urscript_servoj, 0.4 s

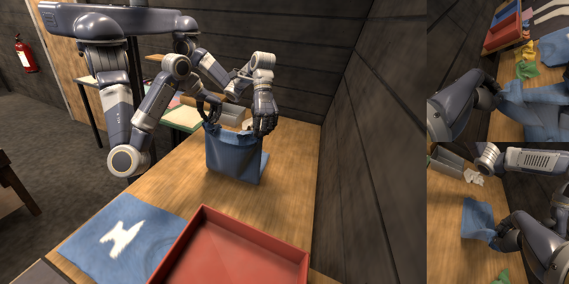R joints 32 42 -58 131 53 -101 7, 331 -32 1133, 2 2 -100, 50 86 3, 0, tips 16 43 122, 21 58 126, 4 54 124, -12 50 122, -28 52 109. L joints 12 58 -46 87 55 -86 -11, 518 -25 1133, 2 -3 -100, -49 87 -3, 1, tips 16 -43 122, 20 -59 126, 4 -58 125, -13 -54 122, -28 -54 110. Torso joints 712. Base. Camera 634 -614 1469, -35 75 -55, 89 45 5
servoj([0.5528, 0.7413, -1.0053, 2.2921, 0.9314, -1.7647, 0.1303]) # right
rq_move(255) # right
set_thumb([0.016, 0.043, 0.122]) # right
set_index([0.021, 0.058, 0.126]) # right
set_middle([0.004, 0.054, 0.124]) # right
set_ring([-0.012, 0.050, 0.122]) # right
set_little([-0.028, 0.052, 0.109]) # right
servoj([0.2123, 1.0062, -0.8058, 1.5177, 0.9576, -1.4948, -0.1838]) # left
rq_move(252) # left
set_thumb([0.016, -0.043, 0.122]) # left
set_index([0.020, -0.059, 0.126]) # left
set_middle([0.004, -0.058, 0.125]) # left
set_ring([-0.013, -0.054, 0.122]) # left
set_little([-0.028, -0.054, 0.110]) # left
set_torso([0.712])
set_base([0.000, 0.000, 0.0000])

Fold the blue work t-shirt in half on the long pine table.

servoj([0.5550, 0.7030, -1.0491, 2.2843, 0.8767, -1.7384, 0.1138]) # right
set_thumb([0.018, 0.059, 0.115]) # right
set_index([0.020, 0.044, 0.120]) # right
set_middle([0.005, 0.050, 0.123]) # right
servoj([0.2341, 0.9732, -0.8138, 1.5261, 0.9479, -1.4813, -0.2084]) # left
rq_move(255) # left
set_thumb([0.018, -0.057, 0.116]) # left
set_index([0.020, -0.047, 0.121]) # left
set_middle([0.004, -0.052, 0.122]) # left
set_ring([-0.013, -0.053, 0.121]) # left
